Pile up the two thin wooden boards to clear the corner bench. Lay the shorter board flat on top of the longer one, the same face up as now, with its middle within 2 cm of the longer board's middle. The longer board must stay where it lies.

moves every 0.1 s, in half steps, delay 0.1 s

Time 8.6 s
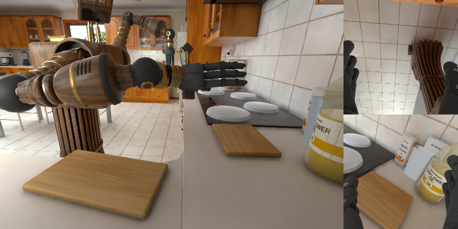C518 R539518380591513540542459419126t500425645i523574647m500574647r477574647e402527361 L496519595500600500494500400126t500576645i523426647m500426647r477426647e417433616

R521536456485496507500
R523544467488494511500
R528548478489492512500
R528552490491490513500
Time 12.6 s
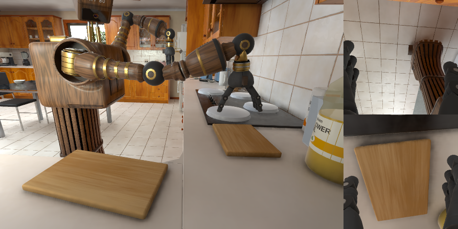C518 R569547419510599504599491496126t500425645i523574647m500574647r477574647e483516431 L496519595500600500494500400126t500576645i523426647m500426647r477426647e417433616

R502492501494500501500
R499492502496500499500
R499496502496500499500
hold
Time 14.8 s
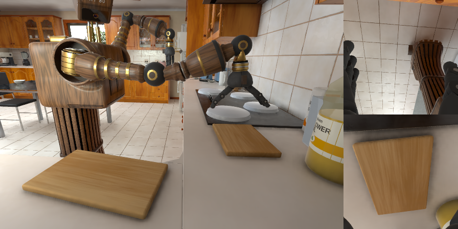C518 R569549419508600494600492497126t500398625i523602629m500602629r477602629e484518435 L496519595500600500494500400126t500576645i523426647m500426647r477426647e417433616

R497554508469500506500
R498556506478500504500
R498556503486500503500
R498550499
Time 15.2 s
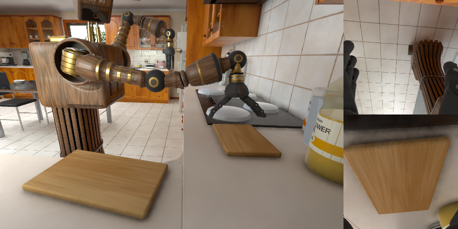C518 R568561420504597475600496498126t500398625i523602629m500602629r477602629e483526441 L496519595500600500494500400126t500576645i523426647m500426647r477426647e417433616

R498540499
R498528499
R499522502
R500512500
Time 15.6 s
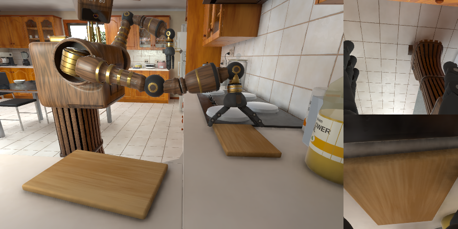C518 R568570420503596473600496498126t500398625i523602629m500602629r477602629e482531442 L496519595500600500494500400126t500576645i523426647m500426647r477426647e417433616

hold
hold
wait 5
Rt500509507i500491505m500491505r500491505
Rt500512511i500487508m500487508r500487508
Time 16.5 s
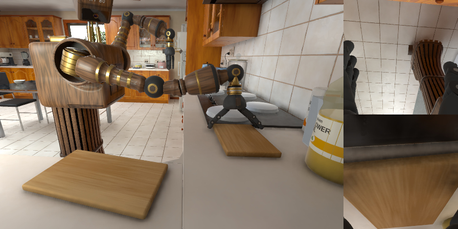C518 R568572420503596473600496498126t500398625i523602629m500602629r477602629e482532442 L496519595500600500494500400126t500576645i523426647m500426647r477426647e417433616

Rt500512510i500488508m500488508r500488508
Rt500505504i500502498m500489507r500489507
Rt500509506i500496503m500498501r500498501
Rt500521511i500488507m500492504r500493503
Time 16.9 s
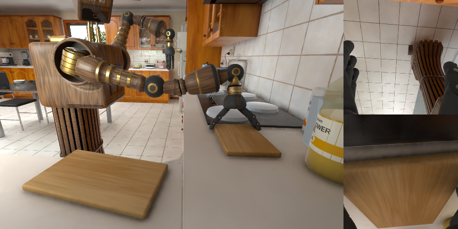C518 R568571420503596473600496498126t500404631i523595633m500592635r477590637e482532442 L496519595500600500494500400126t500576645i523426647m500426647r477426647e417433616

Rt500532514i500481510m500486507r500487506
R500500500m500485508r500486507
R499502497499500502500t500531514i500480510m500483508r500484508
R497502493499502502500m500482509r500483508
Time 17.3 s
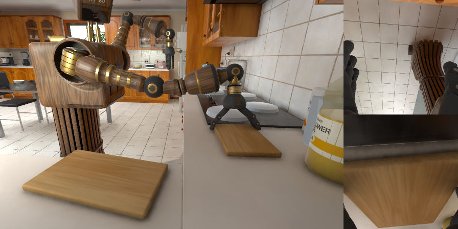C518 R568571420504596473600496498126t500408633i523594634m500592635r477590636e482532442 L496519595500600500494500400126t500576645i523426647m500426647r477426647e417433616

R494502488501508503500i500478511m500481509
R489504480501514503500t500528512r500486506
R484510474501522506500t500528511i500473512m500478510r500492503
R479516466502528508500t500532511i500474513m500481509r500489505
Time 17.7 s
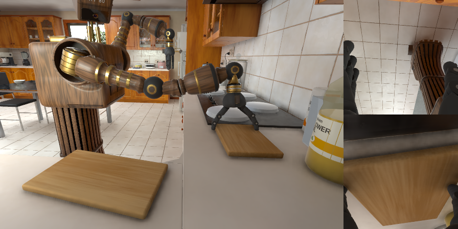C518 R567569418505596472599493493126t500417639i523595633m500586638r477577642e481534441 L496519595500600500494500400126t500576645i523426647m500426647r477426647e417433616

R478520458500532510500t500524508i500477512
R475522451502536511500t500522507i500474513m500482509r500488506
R473526447502538511500t500513505
R471528444501538513500t500503502i500481509m500489505r500498502
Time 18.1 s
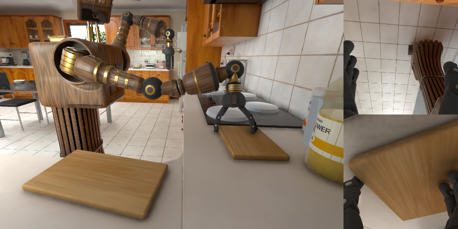C518 R563568411500596473595491471122t500437648i523585640m500576644r477567647e481533437 L495519596500600499494499400126t500576645i523426647m500426647r477426647e417433616

R466530443501538513500t500496500i500485507m500493503r500503500
R465532445503538514500t500493498i500487506m500495502r500505499
R469532450503534514500t500481493i500494504m500504499r500512496
R472530456503528514500t500477489i500499500m500510494r500517492
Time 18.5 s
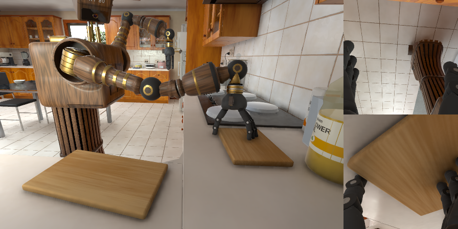C518 R558567401494596474585491448121t500436649i523583642m500574646r477566649e480533431 L495519596500600499494500400126t500576645i523426647m500426647r477426647e417434616

R477528470505520513500t500482491m500510494
R487524484m500507494
Rt500496498i500490505m500504497
Ri500487507m500501499
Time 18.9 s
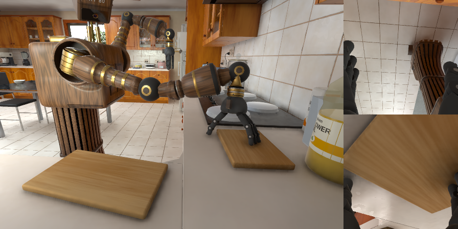C518 R555569396490596475578492438126t500417640i523592636m500586639r477582642e480532428 L496519595500600500494500400126t500576645i523426647m500426647r477426647e417434616

R502502497500500500500i500485508m500498501
Ri500483509m500497502
Ri500485508m500497503
Ri500486507m500498502
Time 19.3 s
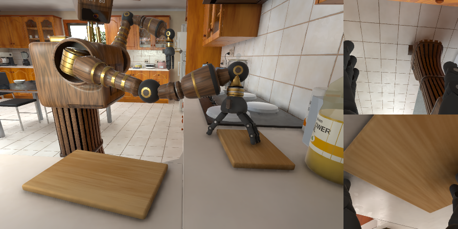C518 R556569395493596474578489438126t500415639i523586639m500585639r477583641e479534428 L496519595500600500494500400126t500576645i523426647m500426647r477426647e417434616

hold
R497504501t500495496i500492503m500504497r500506496
R497494501t500487489i500504497m500514491r500515491
R497482501504498505500t500483486i500513492m500518488r500518488
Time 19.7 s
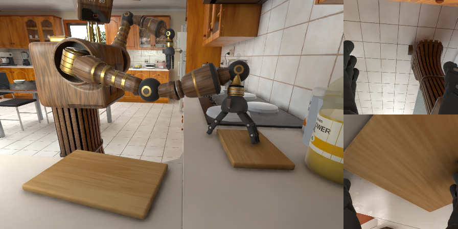C518 R556568395492596474578489438126t500414639i523584640m500585640r477584640e479533428 L496519595500600500494500400126t500576645i523426647m500426647r477426647e417433616

R499466502502488504500i500515491
R502456504499480504500i500514491
R509464508499474504500
R514478512499472504500
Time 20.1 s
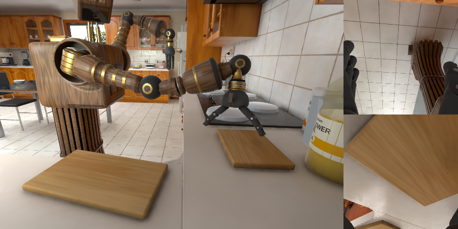C518 R556562396492596474583492444126t500399627i523598632m500602629r477601629e480530428 L496519595500600500494500400126t500576645i523426647m500426647r477426647e417433616

R518490512501472503500
R518496512501472503500
R517498514501472503500
R519498515501472503500
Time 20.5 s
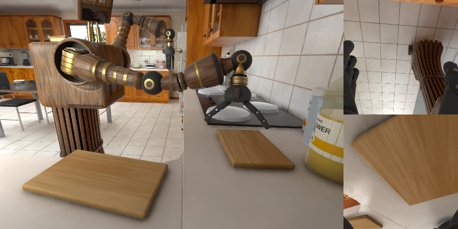C518 R560559398495596473593495463126t500398625i523602629m500602629r477601629e482526430 L496519595500600500494500400126t500576645i523426647m500426647r477426647e417433616

R519500515501472503500
R519500515501472503500
R522498518501474503500
R525498520499478502500
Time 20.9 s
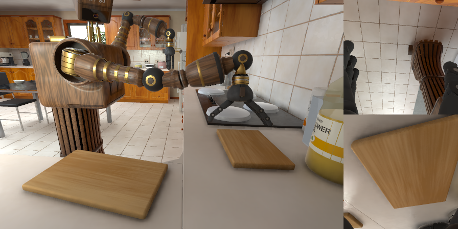C518 R564559402498596472599497484126t500398625i523602629m500602629r477601629e483522432 L496519595500600500494500400126t500576645i523426647m500426647r477426647e417433616

R524498519499484502500
R517500514500492500500
R507498507
R502500501500498500500
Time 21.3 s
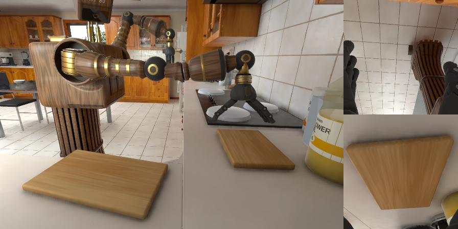C518 R569559405500596472600499496126t500398625i523602629m500602629r477601629e484511435 L496519595500600500494500400126t500576645i523426647m500426647r477426647e417433616

hold
hold
R500508500501500498500
R498520496501500496500
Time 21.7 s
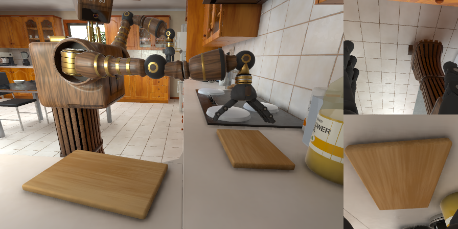C518 R569559406500596472600499497126t500398625i523602629m500602629r477601629e484510435 L496519595500600500494500400126t500576645i523426647m500426647r477426647e417433616

R497536493
R499544494501500498500
R499540497501500498500
R497536501
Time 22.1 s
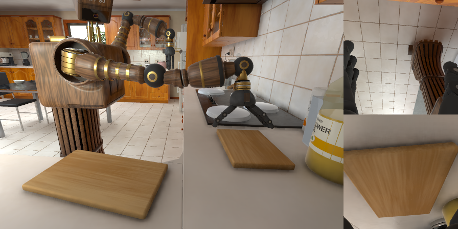C518 R569566405502596472600497497126t500398625i523602629m500602629r477601629e484520434 L496519595500600500494500400126t500576645i523426647m500426647r477426647e417433616

R500528500
R500522500
R500510500
hold
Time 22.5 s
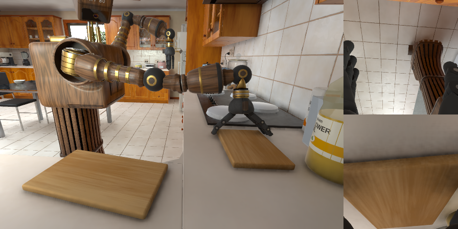C518 R569572405502596473600497497126t500398625i523602629m500602629r477601629e483523434 L496519595500600500494500400126t500576645i523426647m500426647r477426647e417433616

hold
Rt500510509i500495504m500495504
Rt500515513i500485511m500486511
Rt500519515i500483512m500484511
Rt500522515i500482511m500484510
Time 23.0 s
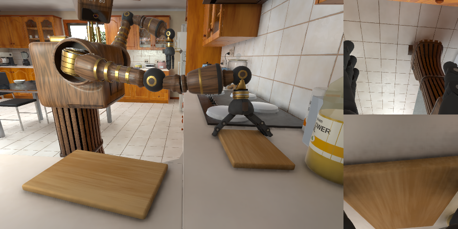C518 R569573405503596473600497497126t500402630i523599632m500597633r477601629e483524434 L496519595500600500494500400126t500576645i523426647m500426647r477426647e417433616

Rt500526516i500481511m500481511
R501510498500500500500t500529516
Rt500530516
Rt500531516m500480511
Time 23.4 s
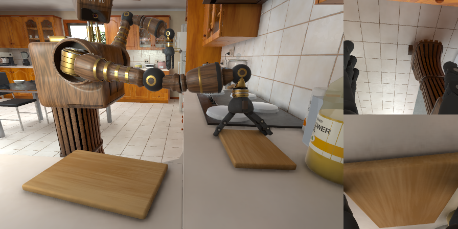C518 R569571405503596473600496496126t500407635i523597633m500595635r477601629e483524434 L496519595500600500494500400126t500576645i523426647m500426647r477426647e417433616

Ri500481512
hold
hold
hold
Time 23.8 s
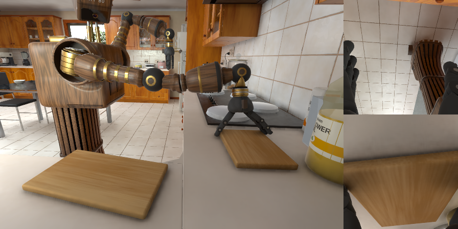C518 R568570405503596473600495496126t500412639i523599631m500597634r477601629e483524434 L495519595500600500494500400126t500576645i523426647m500426647r477426647e417433616

Rt500516508i500484511m500487508r500501500
Rt500498499i500497502m500502499r500501500
Rt500490494i500503497m500508495
Rt500490494r500499500
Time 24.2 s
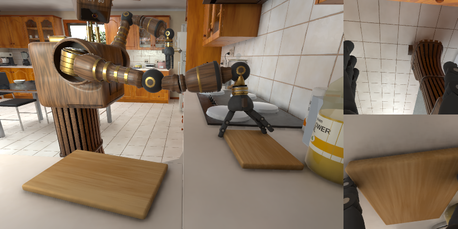C518 R569569405506596473600493496126t500422644i523597633m500589639r477603629e483525434 L495519595501600500494500400126t500576645i523426647m500426647r477426647e417433616

Rt500491494
Rt500492495r500500499
Rt500481483i500499501m500502498
Rt500478478m500504496
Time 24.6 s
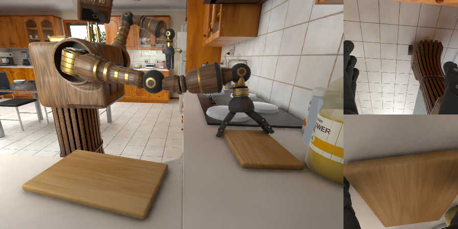C518 R570570405506596473600493497126t500412638i523602629m500597633r477601629e482526434 L496519595500600500494500400126t500576645i523426647m500426647r477426647e417434616

Rt500484483i500499501m500505495
Rt500494494m500505495
Rt500499500m500503498
R493504500t500499500i500496504m500501499
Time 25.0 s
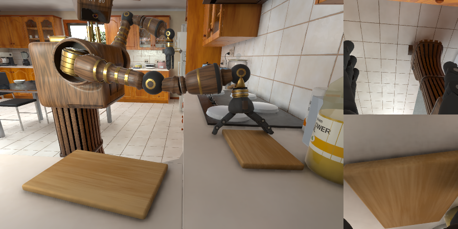C518 R570571405507596473600492497126t500397625i523605626m500601629r477600630e482527434 L496519595500600500494500400126t500576645i523426647m500426647r477426647e417433616

R493490500t500501501i500494505
R494480498495498507500t500501501
R499474494492496504500t500501500i500493505
R503480492490494500500
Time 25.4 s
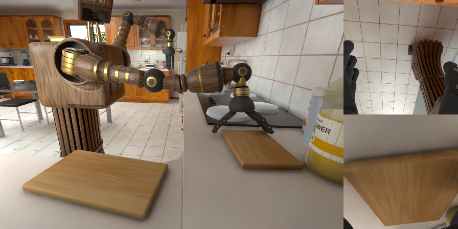C518 R569569404504596472600495497126t500397625i523603628m500601629r477600630e483524434 L496519595500600500494500400126t500576645i523426647m500426647r477426647e417433616

R507488490487492498500i500501500
R510500490486492500500i500503498
R511498488486492500500i500503498
R510496490485492497500
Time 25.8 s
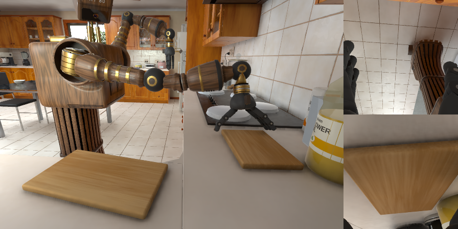C518 R571567402506593464600495503126t500398625i523601630m500601629r477600630e483523436 L496519595500600500494500400126t500576645i523426647m500426647r477426647e417433616

R510498490485492497500
R510498490484492499500
R510498490484492499500
R510504490487492498500
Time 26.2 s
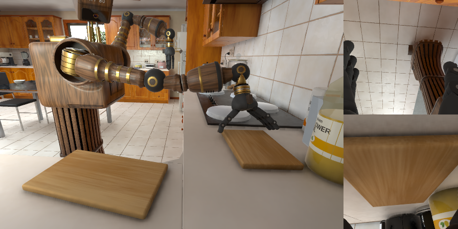C518 R573566400509588454599495510126t500398625i523602629m500601629r477600630e483525437 L496519595500600500494500400126t500576645i523426647m500426647r477426647e417433616

R508512491489492498500
R506520495491494499500
R501526498
R500522500
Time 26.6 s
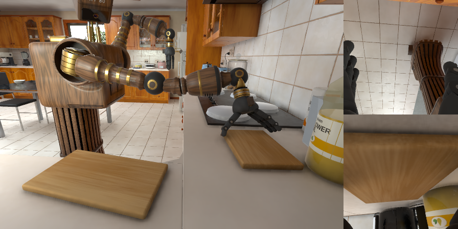C518 R575569398513584447599494515126t500398625i523602629m500601629r477600630e483528438 L496519595500600500494500400126t500576645i523426647m500426647r477426647e417433616

hold
hold
hold
hold
R497500501i500499500
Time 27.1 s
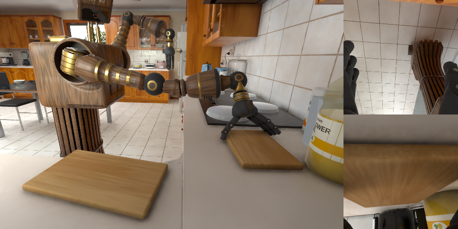C518 R575571398513584447599494516126t500398625i523603628m500601629r477600630e482529438 L496519595500600500494500400126t500576645i523426647m500426647r477426647e417433616

R492500502500496500500
R483502500500492500500
R471504500500488500500
R458504500500486500500
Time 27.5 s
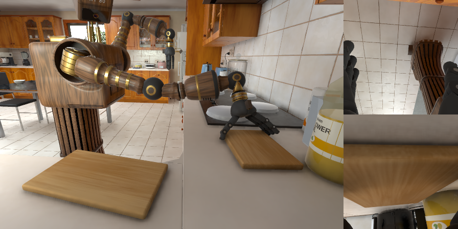C518 R574571398515584447598494518126t500398625i523601630m500601629r477600630e480536438 L496519595500600500494500400126t500576645i523426647m500426647r477426647e417433616

R447504503499486502500i500502498
R443504502499484502500
R442504499501484503500i500503498
R444502493501484503500
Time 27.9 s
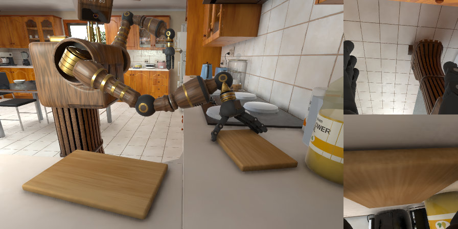C518 R564572399522584450595493529126t500398625i523601630m500601629r477600630e472554437 L496519595500600500494500400126t500576645i523426647m500426647r477426647e417433616

R449502489499482502500i500502498
R456502487499480502500
R461500486499480502500
R465502483499482502500
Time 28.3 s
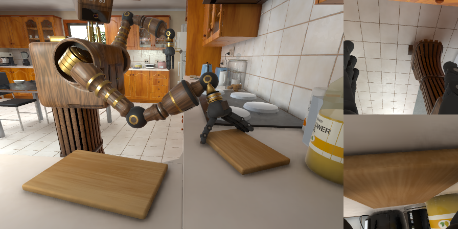C518 R553572397529584453590493542126t500398625i523603628m500601629r477600630e462566432 L496519595500600500494500400126t500576645i523426647m500426647r477426647e417433616

R468502483499482502500i500501499
R471502482501484503500
R476502486501488503500
R484502489499490502500
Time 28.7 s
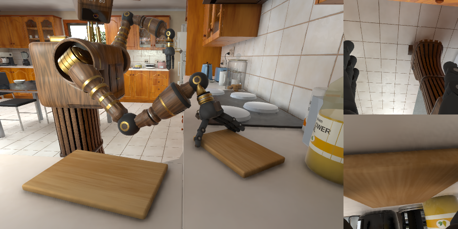C518 R546572394534584457584493554126t500398625i523602628m500601629r477600630e455571425 L496519595500600500494500400126t500576645i523426647m500426647r477426647e417433616

R490502493
R495500497499498502500
hold
hold
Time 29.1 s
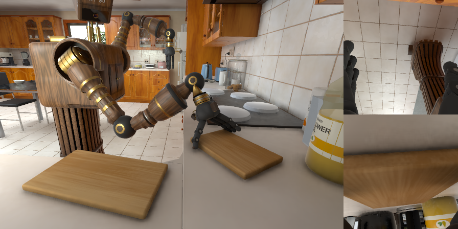C518 R544572392536584459581493558126t500398625i523603628m500601629r477600630e452572421 L496519595500600500494500400126t500576645i523426647m500426647r477426647e417433616

hold
R498498499 L498494499
R498490499e499490502 L500488500e500488500
R501478498e499478502 L500478500e502478501
R500468500e499468502 L500470500e502468501
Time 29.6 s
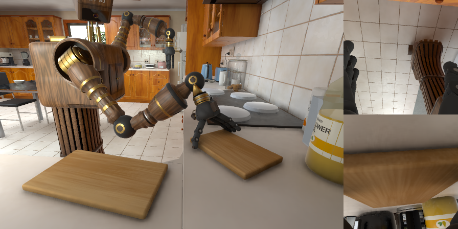C518 R544571392536584459581494558126t500398625i523602628m500601629r477600630e452571421 L496518595500600500494500400126t500576645i523426647m500426647r477426647e417433616

R500460500e500462500 L498462499e500462500
R500452500i500501500e502458501 L497454501e498458499
R500446500e504454501 L498446499e495456497
R500452500i500499500e503458499 L500452500e499456497
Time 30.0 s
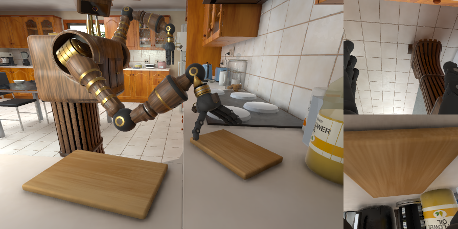C518 R544562392536584459581494558126t500398625i523603628m500601629r477600630e453563422 L496510595500600500494500400126t500576645i523426647m500426647r477426647e417424616

R500456500e500458500 L500456500e500458500
R500460500e498460499 L500458500e500458500
R500458500e498460499 L500458500e500458500
R497462501e497460501 L498462499e502460501
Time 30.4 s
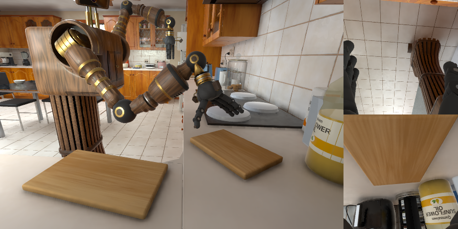C518 R544552392536584459581494558126t500398625i523600630m500601629r477600630e453553422 L496499595500600500494500400126t500576645i523426647m500426647r477426647e417415615

R498460499i500503498e498460499 L498460499e502460501
R500456500e500458500 L499456502e500460500
R500456500e500458500 L499458502e500460500
R499458502e500460500 L500458500e500458500
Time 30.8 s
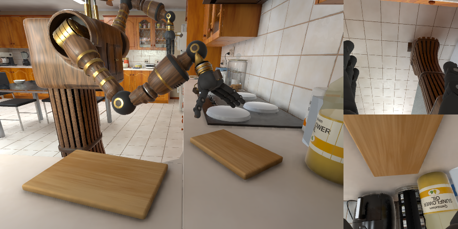C518 R544543392536584459581494558126t500398625i523602629m500601629r477600630e453544421 L496490595500600500494500400126t500576645i523426647m500426647r477426647e417406615

R500460500e498460499 L498460499e500458500
R500458500e500458500 L498458499e500458500
R498460499e498460499 L500460500e502460501
R498458499e498460499 L500458500e500460500
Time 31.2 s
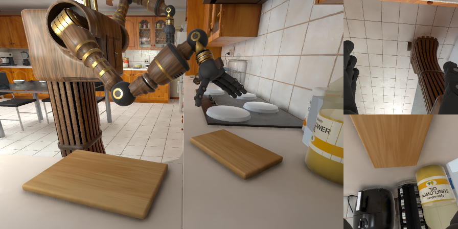C518 R544534392536584459581494558126t500398625i523603628m500601629r477600630e453535422 L496482595500600500494500400126t500576645i523426647m500426647r477426647e417397615

R500458500e500460500 L500458500e500460500
R500458500e500460500 L500458500e500460500
R499460502e500460500 L499460502e500460500
R500460500e497460501 L497460501e500460500
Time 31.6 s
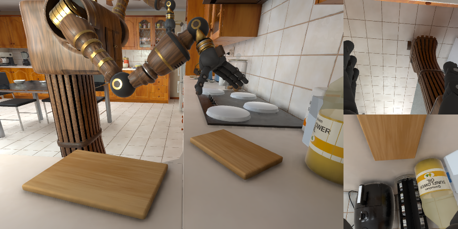C518 R544525392536584459581494558126t500398625i523603628m500601629r477600630e453526421 L496472595500600500494500400126t500576645i523426647m500426647r477426647e417388615

R500460500e498460499 L498460499e500460500
R498458499e500460500 L500458500e500460500
R498460499e498460499 L500460500e500460500
R500460500e500460500 L500460500e500460500
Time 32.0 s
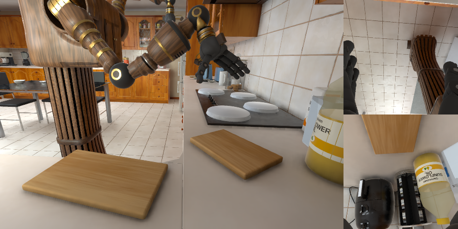C518 R544516392536584459581494558126t500398625i523603628m500601629r477600630e453517421 L496464595500600500494500400126t500576645i523426647m500426647r477426647e417379615

R499462502e497462501 L498464499e502462501
R499468502e494464501 L498470499e504464505
R500480500e494474501 L499478502e504472505
R500490500e497486501 L499488502e502486501
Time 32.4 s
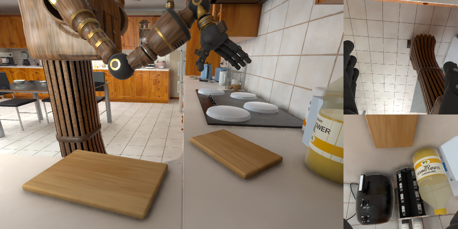C518 R544508392536584459581494558126t500398625i523603628m500601629r477600630e453509422 L496456595500600500494500400126t500576645i523426647m500426647r477426647e417371616

L500496500
hold
hold
hold
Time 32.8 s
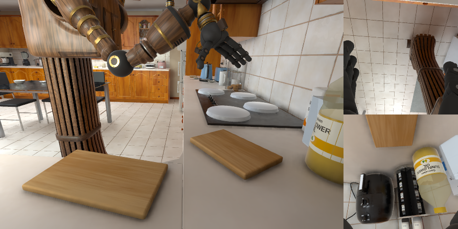C518 R544508392536584459581494558126t500398625i523603628m500601629r477600630e452507422 L496455595500600500494500400126t500576645i523426647m500426647r477426647e417369616

hold
R497508501
R499524502502500501500
R498548503507500505500
